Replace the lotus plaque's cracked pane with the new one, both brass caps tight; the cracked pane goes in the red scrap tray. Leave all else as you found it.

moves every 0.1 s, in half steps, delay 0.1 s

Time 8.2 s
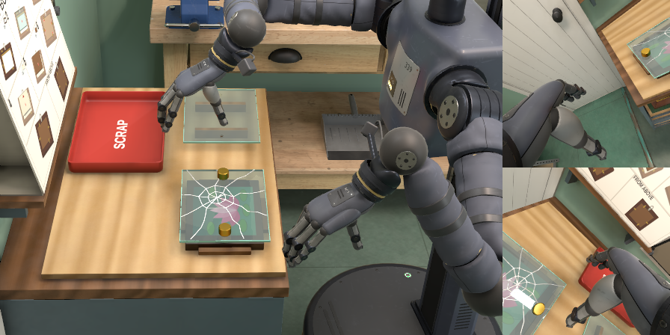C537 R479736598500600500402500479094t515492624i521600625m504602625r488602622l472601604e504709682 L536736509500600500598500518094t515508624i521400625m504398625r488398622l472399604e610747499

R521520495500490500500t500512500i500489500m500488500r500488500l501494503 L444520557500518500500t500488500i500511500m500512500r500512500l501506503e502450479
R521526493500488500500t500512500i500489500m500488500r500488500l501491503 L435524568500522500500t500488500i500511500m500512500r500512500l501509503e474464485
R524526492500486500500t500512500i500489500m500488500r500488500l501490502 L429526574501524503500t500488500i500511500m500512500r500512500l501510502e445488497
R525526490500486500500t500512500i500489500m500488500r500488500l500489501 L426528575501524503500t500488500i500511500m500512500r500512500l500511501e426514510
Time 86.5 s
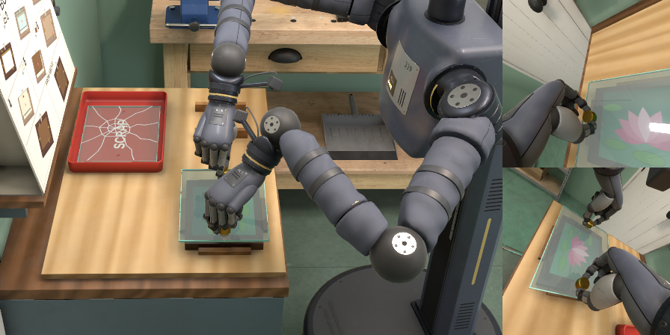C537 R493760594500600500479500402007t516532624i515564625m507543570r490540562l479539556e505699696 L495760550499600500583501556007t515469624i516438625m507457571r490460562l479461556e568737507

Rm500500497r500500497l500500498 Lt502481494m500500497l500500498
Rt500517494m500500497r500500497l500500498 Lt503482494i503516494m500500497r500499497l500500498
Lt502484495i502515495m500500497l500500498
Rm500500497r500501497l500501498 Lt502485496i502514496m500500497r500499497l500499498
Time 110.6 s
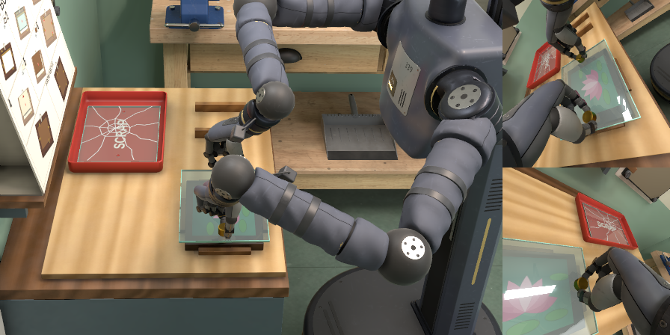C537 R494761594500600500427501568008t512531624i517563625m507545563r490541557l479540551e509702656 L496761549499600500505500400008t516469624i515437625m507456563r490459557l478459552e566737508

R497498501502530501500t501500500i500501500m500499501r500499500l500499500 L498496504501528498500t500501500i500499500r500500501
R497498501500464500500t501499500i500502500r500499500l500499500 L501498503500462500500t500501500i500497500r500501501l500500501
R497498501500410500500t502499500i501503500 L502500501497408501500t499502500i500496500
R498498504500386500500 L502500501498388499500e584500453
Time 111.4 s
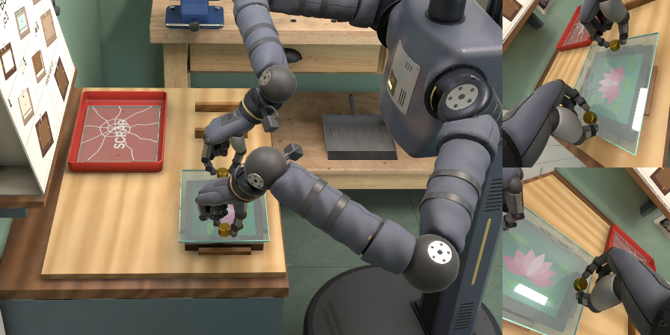C537 R493760594500600500403500477012t513528624i517566625m507544564r491541557l478540551e505697678 L496760549501600499586499449015t516474624i515432625m507456568r490459560l478460554e581738501

R500500500499390497500t500498500m500500501r500500501l501500501 L499500502500390500500t499501500m500500502l500501502
R502500501499394497500t502502501i498503500m500500511r500499509l501499508e505490574 L498498499499394502500t499495500i499504500m499500505r500500505l500500504
R500498500498406499500t502502501e508482551 L498496499499406502500t499495500e454522533
R500498500497420501500t501503500 L500500500500418500500i500504500l501500503
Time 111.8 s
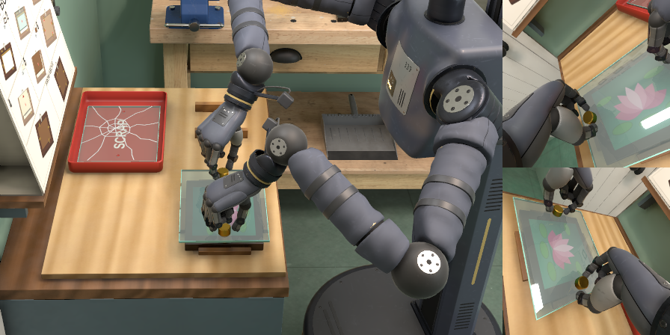C537 R494760594500600501445501416013t515528624i515569625m507543572r491540564l479539558e505696693 L495760550499600500598501521011t515472624i515434625m506457573r490460565l478461559e576745506

R498498499498430499500t501502499i500496499m499500502 L502502501501428498500i501503499m500499501
R498500499498452499500t501509498i501489498m500500498r499501498l500501499 L500502500499452497500t501491497i502510497m500499498r500499498l501500498
R497500501t501515496i502482496m500500497r500500497l500500497 Lt502484495i503517495m500500497r500500497
R500500500500520500500t502516495i503482495m500500497l501500497 L503500499498520499500t502482494i502518494m500500497l501500497
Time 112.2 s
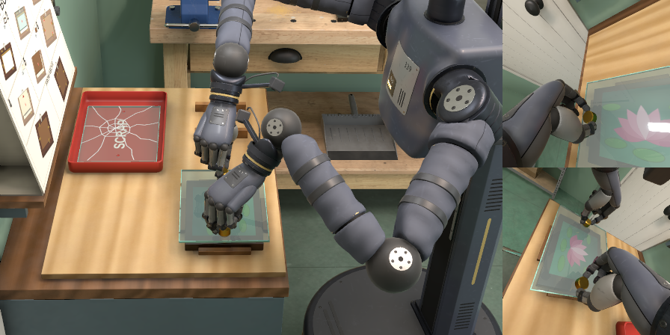C537 R493760594500600500477500403008t516532623i515566625m507543572r490540564l479539558e505699696 L495760550500600500584500554008t514469624i516436625m506456572r490460564l479461558e568748512

R503500499500552500500t501516495i503481494m500500497r500500497l501500497e499500493 L503498499498552499500m500500497r500500497l501500497
R503500499500568500500m500500497r500500497e495526488 L503500499500568500500t502482494i502517494m500500497r500500497
R500500500500580500500m500500497l500500498 L500500500500580500500m500500497l500500498
R499498502500592500500t503516494m500500497r500500497l500500498 L500500500500594500500m500500497r499500497l500500498
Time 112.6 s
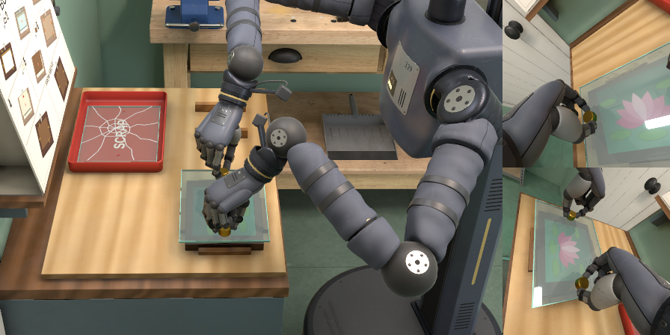C537 R494760594501600500436500423007t514532623i516565625m507544569r490540560l479539555e505701693 L496760550500600499599500512008t516469624i515436625m506456569r491460561l480461555e577745506

R500498500500600500500m500500497l500500498 L502500501500602500500e535470471
R500500500500606500500 L500500500503604499500t500482494m500500497r500499497l500499498e520450470
R498498499502608501500m500500497r500501498l500501498 L500498500503606499500
R498498499502608501500 L499498497502608501500m500500497r500499498l500499498
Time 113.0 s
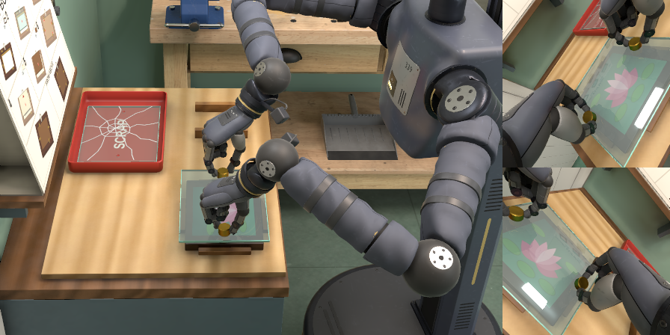C537 R494760594501600500401501487008t514531623i516564625m507544565r491540558l479540553e505699676 L496760550501600499580499441008t515469624i515436625m506456565r490459558l479460553e581738501

R497500501502610501500t503518495i502484495m500501498 L498500499502612501500
R499500502500616500500t504519494r499501499l500501499e521510405 L497500501502614501500
R499500502500618500500t504517495i502487496m500501499 L499500502500618500500t501484495i503516495m500499499r500499499l500499499
R499500502502590501500t502508498i501494499e522508435 L499498502500590500500t500493498i501507498
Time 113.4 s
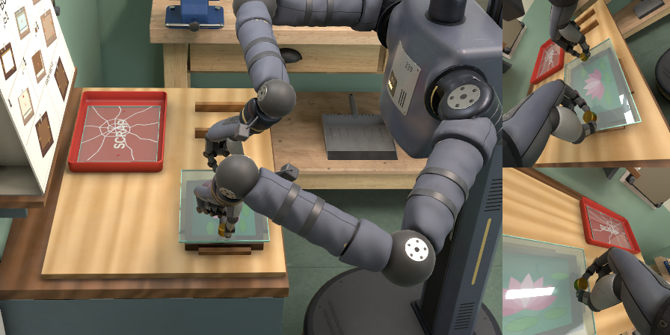C537 R494760593500600499424500564009t515530624i516563625m507545563r490541556l478541551e509702657 L496760549499600500510500401008t515469624i515436625m506456563r490459557l479459551e567737508

R499500502501546498500t499500500i500501500m500499501r501499501l500499501 L498498504501546498500t500501500i500499500m500500501r500500501l500500501
R498498504501482498500t500499500i500502500m500499501 L501500503498482499500t499502500i499498500m500501501r500501501l500501501
R498500504501422498500t500498500i500503500 L499500502498422499500t499502500i500497500
R499500502500392500500 L502500501498390499500e582502452
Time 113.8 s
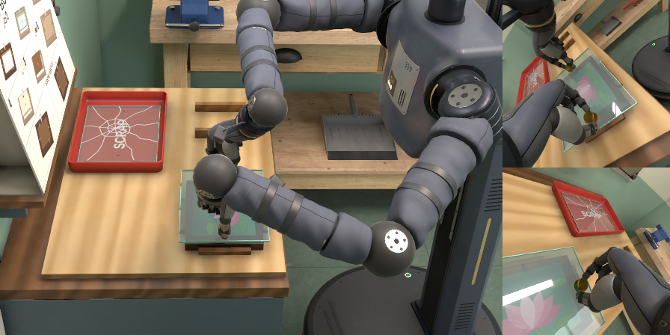C537 R493760593500600500420500560013t514527624i516565625m507544564r491540557l478540552e509699657 L495760549500600500517500401012t515472624i515434625m506456564r490459557l478460552e568738507

R501500503498386499500t500500499i500499500 L502498501500386500500
R501500503498386499500t500501499i500499500 L501498503502388501500t500502500m500500502r500500502l501500501
R499500502500390500500t500499500m500500501 L500500504501392503500m500500504l501501503e542512488
R500502500501392498500i499501500m500500503r500500502l501500502 L501500503500394500500t500502500i500499500m500500506r499499504e513546513
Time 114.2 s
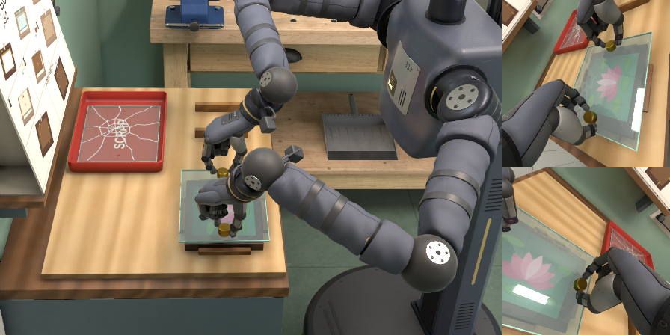C537 R493760594499600500402500483013t514527623i516565625m507544564r491540557l478540552e505696677 L496760550500600499583499445014t515473624i515433625m506456566r491460559l479460553e581738500

R503500499499390497500 L500500500500392500500m500500503r500500504e489554526
R502500501498390499500t501503501i499502501m500500509r499500508l501499507e503500582 L498500499500390500500t500497501i500502501m500500506r500500506l500500505
R500500500498402499500t501504500l500499506e506490559 L497498501500402500500m500500505
R498498499496418498500t501500500i500499500 L500498500500418500500t500496500i500504500l500500504
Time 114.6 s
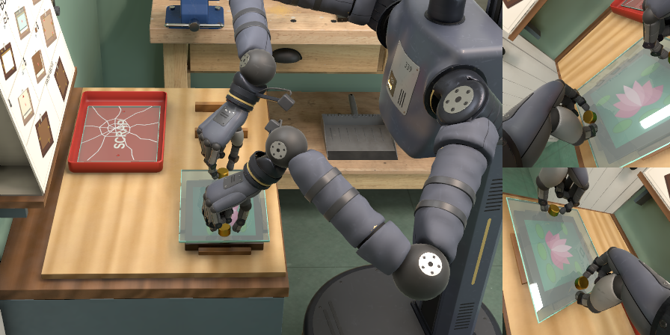C537 R494761594500600501441501419013t515528624i515568626m507543572r490540564l479539558e506695692 L495760550500600500599500517012t515472625i515433626m506457573r490459565l479461558e576746506

R499498497496426498500t501506499i501492498m500500501l500500501 L501500498500426500500t500496499i500504499l500500501
R500500500498442499500t501512497i502485496m500500497r500501498l500500498 L500502500498444499500t501490497i501510497m500500499r500500499l500500499
R499498502497466501500t502519494i503479493r500500497l501500497 L499500502498468499500t501483495i502517495m500500497r500500497l501500497
R502498501498486499500t501517494m500500497 L502500501499486497500t503480493i503519493
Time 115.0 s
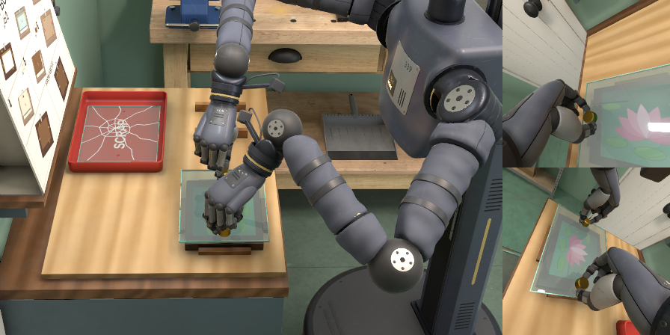C537 R493760594500600500478500402008t516532624i515566625m507544571r490540564l479539558e505699696 L495760550499600500584500554008t514470624i516436625m506457573r490459565l479461558e568748512

R502498501500496500500m500500497r500500497l501501497 Lt502483495i502516495m500500497r500500497l501499497
Ri503480494m500500497r500500497 Lt502490497i501509497m500500497r500500497
R500498500m500500497l500500498 L500498500500500500500t501492498i500507498m500500497l500500498
Rt500515495m500500497r500500497l500500498 Li501508498m500500497r500500497l500500498
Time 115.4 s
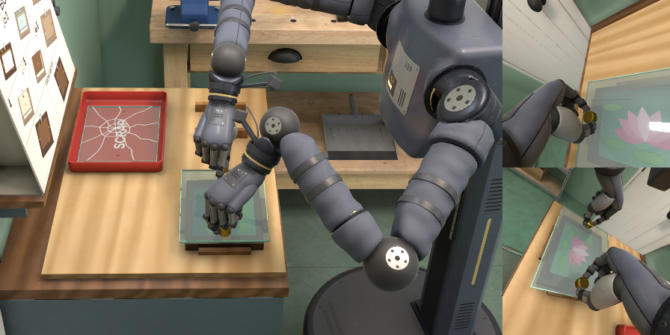C537 R493760594500600500480500402007t516532623i515565625m507544568r490540561l479540555e505699696 L495760550500600500583500556008t515470624i515436625m507457569r490459561l479460555e568748513

R500498500500518500500 L502500501500518500500i501508498m500500497l500500498
R502500501500546500500t500515495i503482494m500500497r500501497l500501498e502484496 L502500501500546500500i501507498m500500497r499500497l500499498
R502500501500566500500e497510492 L501500498500566500500t501492498m500500497l500499498
R500500500500576500500t501514495i503483494m500501498l500501498e493534483 L501498498500576500500i501508498r500499498
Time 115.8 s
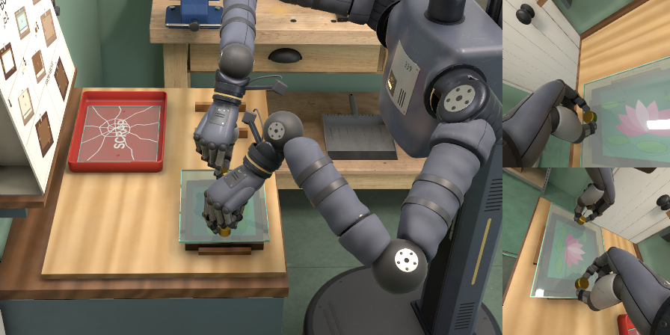C537 R494760594500600500454500411007t515532623i515565625m507544564r490541557l479540552e505699695 L496760549500600500595500531009t516470624i515435625m507457565r490460558l479459552e573747508

R499500502500588500500t501514496r499501499 L500500500500586500500t500490498i501510498m500499498l500499499
R499498502500598500500m500501499l500501499 L500500500502596501500t500488497i502512497l500499499
R501498498502604501500t502514496r500501499 L502500501502604501500t500486496i502513496m500499499r500499499e527456469
R501498498502606501500t502513496i502486496r500502499 L500500500502606501500t500485495i503515495e508450475
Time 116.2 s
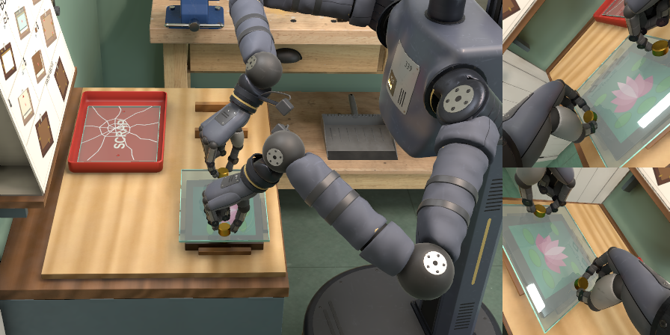C537 R493760594500600500408500461009t514531624i516564625m507545563r490542556l478542551e504701683 L496760550501600499593499464008t516469624i515435625m507456563r490458557l478458551e581741502

R500498500500608500500t503516495i502485495 L498498499502606501500t500485495i503516495r499499499
R498498499500610500500 L498498499502608501500r499499499
R498500499500612500500t504516495e522492399 L500500500500612500500t500484495i502516495
R497498501500618500500t504516495 L499500502500618500500
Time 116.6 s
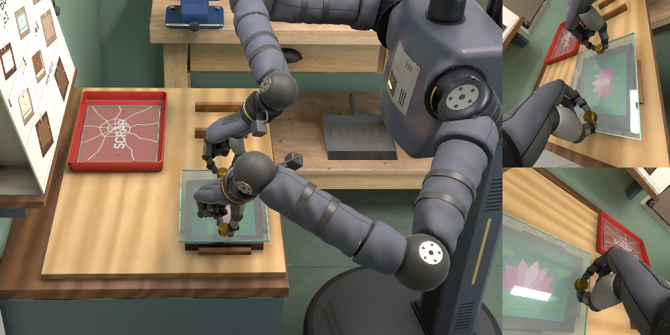C537 R493760593500600499408500539009t513530624i515563625m507545563r490543556l478542551e507701663 L496760549500600500540499408008t516469624i515436625m507455563r490457556l478458551e573738504

R499498502502606501500t502510498i501492498 L499498502500606500500t499490497i501510497
R499500502503566499500t500502500i500499500 L499498502502566501500t500498500i501502500
R499498502501508498500t500499500i500501500 L501498503500510500500t500501500i501499500
R499498502499444497500t501498500i500503500 L502500501498444499500t499502500i501497500
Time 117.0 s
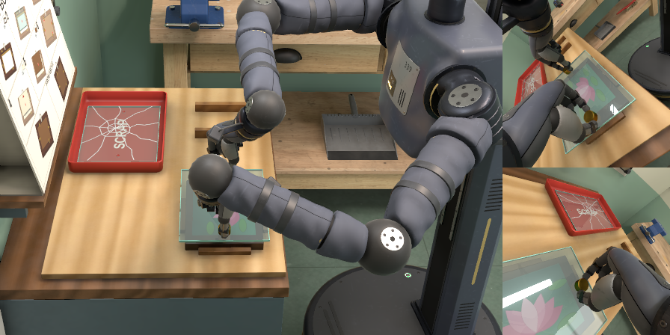C537 R493760594500600500435499576011t512528624i515564625m507545563r490543556l478542551e510702653 L495760550500600501494501400010t517470625i515435625m507455563r490457556l478458551e563736510

R499500502498400499500t501498500i500503500 L502500501498398499500t498503500i500497500
R500500500500386500500i500502500 L502500501500384500500t499502500
R502500501500388500500 L502498501499388502500t500502500m500500501r500500501
R502500501500390500500i500499500 L499498502499392502500t500502500m500501505r500501502l500500503
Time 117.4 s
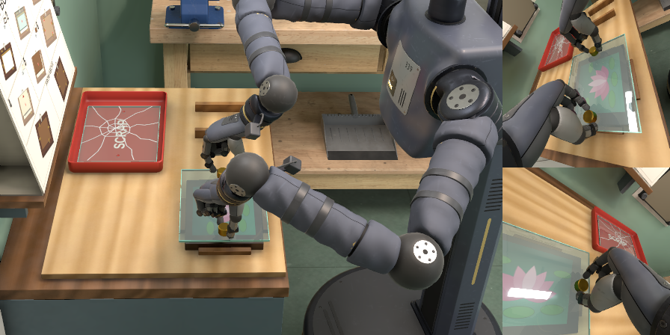C537 R493760593500600500400500510015t513526624i515567625m507545563r490543556l478542551e506697670 L496760549501600499565499424014t516473624i516432625m507455563r490457556l478458551e578738502

R501500503499392497500t501499500i500501500m500499503r500498502l500499502 L499500502502394501500t499502500m500500506r500502506l501502505e527526500
R499500502499392497500m500499507r500497504l500499503 L501500503502392501500m500500506r500501504l500501503e501552521
R500500500498390499500t502501500m499499509r500498507l501498507 L500500500500388500500t499499500i499501500m500500506r500501508l501502505
R500500500498398499500t501505500i500497500m499500508r500499508l501498507e506490568 L498498499500396500500t500495500i500505500m499501506l501502505
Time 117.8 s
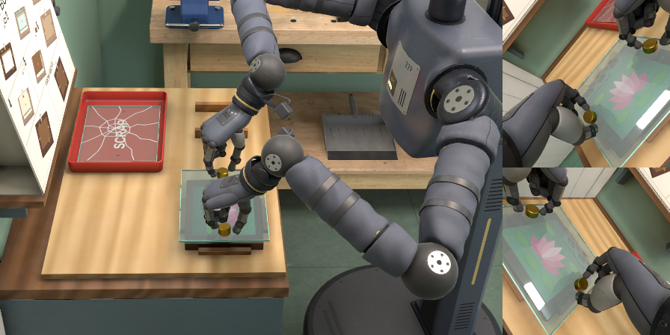C537 R494760594500600501424501435015t514526624i515568625m507543569r490540560l478540554e505698689 L496760550500600500600500493016t515475624i515432625m507456571r490459562l478460556e580744504

R497500501498412499500 L500500500500412500500t500497500i500503500
R498498499498424499500 L500500500500422500500t500494499i501506499m500500501r500500501l500500501
R499498497496436498500i500498499 L500500500498434499500t501489497i502511497m500500497r500500497l500499498
R498498499498458499500t501508498i501492498m500500499r500500499l500501499 L499500502499458497500t501483495i502517495l501500497
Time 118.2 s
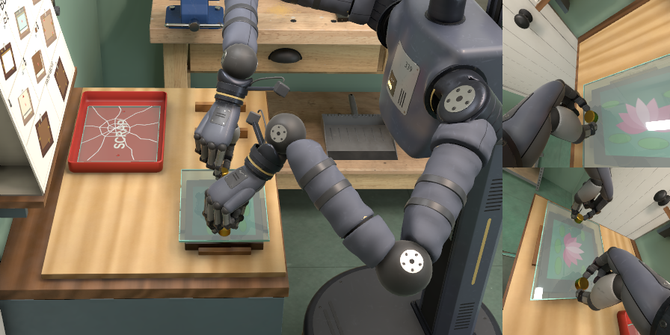C537 R494760593500600500471500404011t515529625i515566625m506544574r490540566l479539559e505698696 L496760549499600500587501549009t514471624i516436625m506457573r490460565l478461559e570748511

R497500501500492500500t502515495i502487496m500500497r500500497l501500497 L500500500499492497500i502516495m500500497r500500497l501499497
R500500500500532500500t501516494i502486496 L503500499498532499500t504483495m500500497r500500497
R503500499500560500500t500516495i502485496m500500497r500500497l501500497e498506495 L503500499500560500500m500500497r500500497l501500498
R503500499500574500500m500500497r500500497e493544487 L502500501500574500500m500500497r500500497l500500498
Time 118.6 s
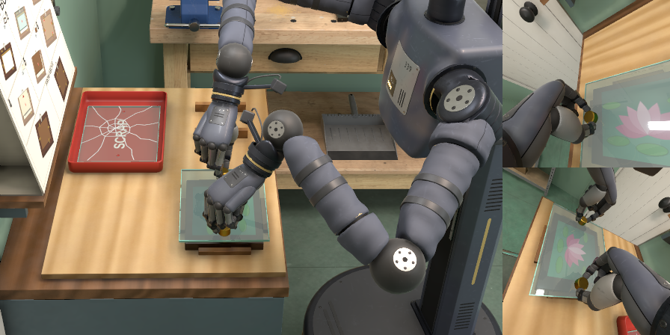C537 R493760594500600500457500410008t514532624i515565625m506544571r490540563l479539556e505699695 L496760549500600500594500535008t516469624i516436625m506457569r490460562l479460556e573747508

R500500500500590500500m500500497l500500498e490556466 L499502502501592498500i502516495m500500497r500500497l500500498
R497500501500600500500t504516495m500500497r500500497l500500498 L501500503501602498500
R498498499499574502500 L502500501502572501500t499484495m500500497r500499497l500499498
R500498500501532503500m500500497r500501497l500501498 L500500500501530503500
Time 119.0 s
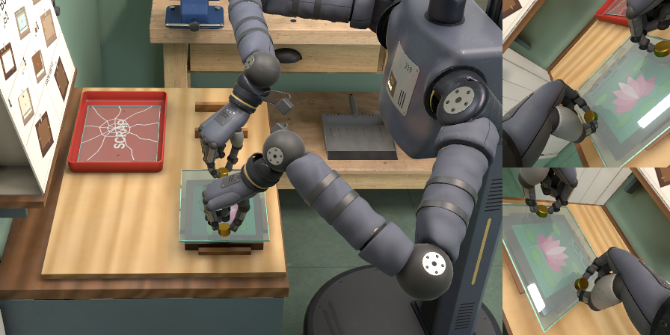C537 R493760594500600499413500451008t512531624i516564625m506544567r490540559l479539554e504705687 L496760549500600500597500474007t519469624i515436625m506457566r490460559l479460553e580743503

Lt497486496i503515495m500499497l500499498
Rt506516495m500500497r500501498l500501498
L500500500t496487496r500499499l500499499
Li502514496m500499499
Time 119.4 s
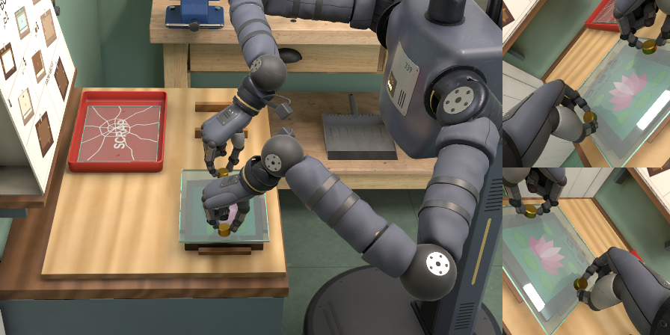C537 R493760594499600500411500454008t514531624i516564625m506544564r490541557l478540552e504705686 L496760550500600500596500472008t518469624i516437625m506456563r490459557l478459551e581743503

R500498500500506500500i502487496m500501499r499501499l500501499 L501500498500506500500t498489497i501511497
R500500500501542498500 L501500498500542500500t499496499i500504499e503484495
R499500497501582498500e502506425 L499500497498582499500t500501500i500499500m500501501r500501501l500501500
R500498496500574500500r500502499 L498500495500574500500t500502500i500498500
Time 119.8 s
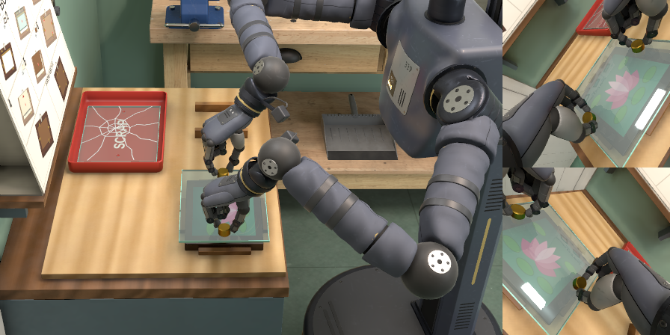C537 R493760594500600500402501482007t514532624i516563625m506545563r490542556l478541551e504705678 L496760550500600499583499445009t518470624i516436625m506455563r490458557l478458551e581741502

R501498494499536502500 L497500496502536501500t500503500i501497500
Lt499503500i500497500
Rt509516495 L501500503
R500500500 Lt500501500i500499500
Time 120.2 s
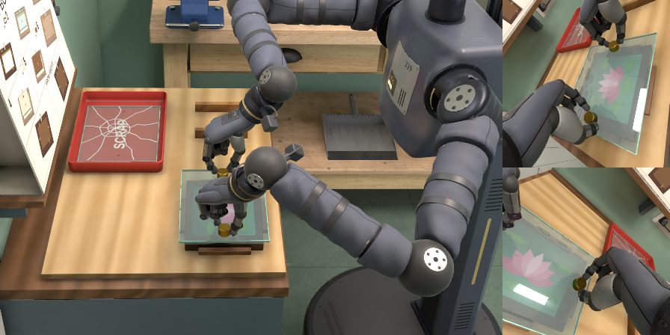C537 R493760594500600500400500498007t511532623i516562625m506545563r490543556l478541551e504706674 L496760550500600500574500432014t518473624i516432625m506456563r490459557l478459551e579741503

Lt499501500m500500502r500500502l501500501
Lm500501506r500502503l501500503
Lt498501500i499499500m500500506r500501505l501501503
Lt498501500m500500506l500502506
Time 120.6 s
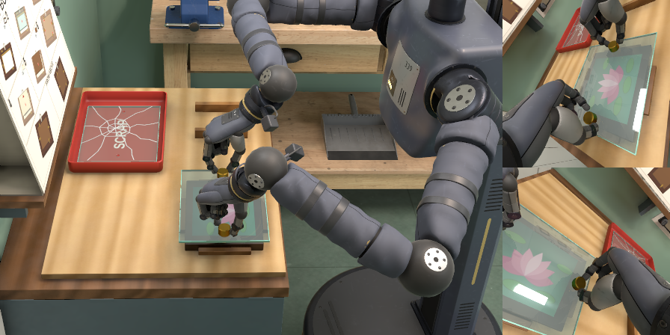C537 R493760595500600500400500497006t513532623i516562624m506545563r490543556l478541551e504706675 L496760550500600500574500433015t517474624i516432625m506457568r490461560l479459554e579741503

Rt504508498i500495498 Lt498509500i499492500m500500502l500501504
R499498493t499500500i500501500 Lm500500502r500500502l500501504
R500498491500498500500t500498500i500502500 L500500500500498500500m500500502r500500502
Rt501498500i501503500 Lm500500503r500500502
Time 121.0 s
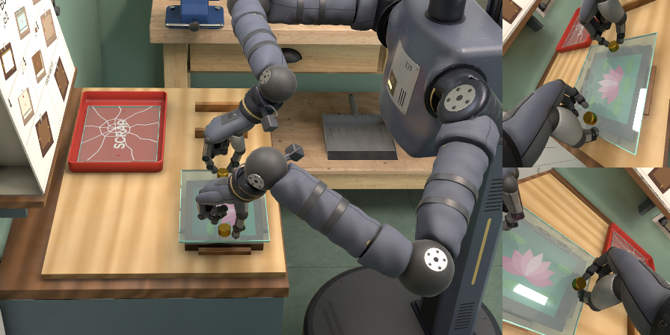C537 R493760594500600500400500497010t511530624i516564625m506545563r490543556l478541551e504706674 L496760550500600500574500433027t515482624i515424625m506457572r490460564l478461559e579741503

R501496498t502497500i501503500 L500496500r500500502
R500488500t502491500i500508500m500499503r500499502l500499501 L500488500
R502474501t503487500i499510501m500499506r500496504l501497503 L501472498r500499501
R504458502t502491501r500499505l501498505 L504456497
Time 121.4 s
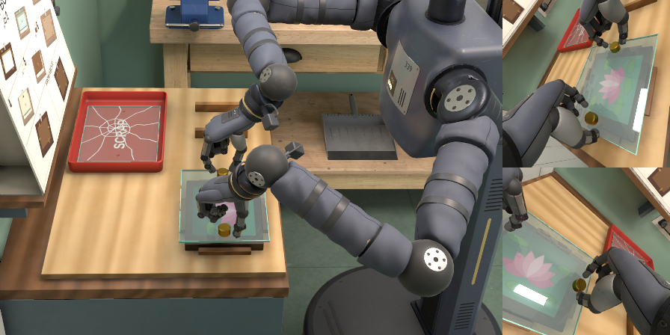C537 R493757593500600500400500497021t513522624i516572625m506544566r490542557l478540552e504704674 L496757549500600500574500433028t515483624i515424625m506457574r490460566l478461559e579740503

R512442508m500500506r500499503 L512442495500502500500
R521430515498502499500m500500506r500500506 L522432491
R530428520r500499505l500501503e506452514 L532428485
R538430522e513430513 L540428482
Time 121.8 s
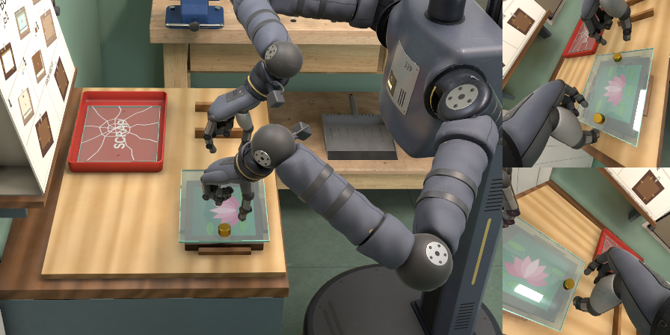C537 R497744596500600499400500497027t514517625i515575625m506543573r490540564l479539556e505696677 L500744547499600500574500433028t515483624i515424625m506457574r490460566l478461559e578735501

R535442520i500501500r500500502l500500502e518422513 L538440483
R526458515l500500502e517440511 L527460487
R513476509 L513478491
Rl501500501 L504492497501500498500
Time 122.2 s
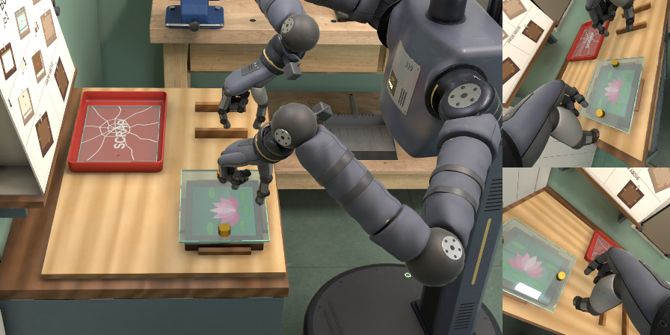C537 R503734600500600499400500497028t514517625i515576625m506544574r490540566l478540559e508684679 L506734545499600500574500433028t515483624i515424625m506457574r490460566l478461559e581731498

hold
hold
hold
R502500501
